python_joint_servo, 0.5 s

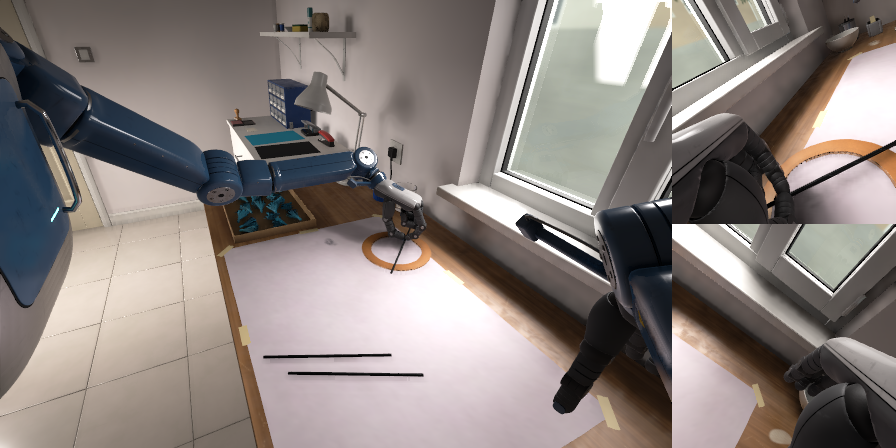R joints 56 53 -59 107 -136 73 -130, 778 -299 183, 0 0 -100, 100 0 0, 136, tips 21 -15 175, 30 148 177, 6 149 178, -18 150 173, -40 147 146. L joints 42 26 -22 54 79 -65 -54, 891 291 12, 2 -29 -96, -67 71 -23, 0, tips 25 -57 155, 27 -77 157, 9 -63 92, -15 -59 82, -31 -59 74. Torso joints 391. Camera 342 -401 566, 35 79 -50, 91 -41 0
right.servo_j([0.971, 0.933, -1.025, 1.876, -2.371, 1.271, -2.277])
right.gripper.move(0.136)
right.move_thumb(0.021, -0.015, 0.175)
right.move_index(0.030, 0.148, 0.177)
right.move_middle(0.006, 0.149, 0.178)
right.move_ring(-0.018, 0.150, 0.173)
right.move_little(-0.040, 0.147, 0.146)
left.servo_j([0.734, 0.454, -0.377, 0.938, 1.386, -1.134, -0.947])
left.gripper.move(0.000)
left.move_thumb(0.025, -0.057, 0.155)
left.move_index(0.027, -0.077, 0.157)
left.move_middle(0.009, -0.063, 0.092)
left.move_ring(-0.015, -0.059, 0.082)
left.move_little(-0.031, -0.059, 0.074)
torso.move(0.391)

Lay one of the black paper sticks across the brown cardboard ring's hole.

right.servo_j([0.972, 0.933, -1.025, 1.875, -2.370, 1.271, -2.278])
left.servo_j([0.728, 0.450, -0.380, 0.935, 1.379, -1.120, -0.958])
left.move_thumb(0.025, -0.061, 0.153)
left.move_index(0.027, -0.073, 0.155)
left.move_middle(0.009, -0.063, 0.091)
left.move_ring(-0.015, -0.060, 0.082)
left.move_little(-0.030, -0.059, 0.074)
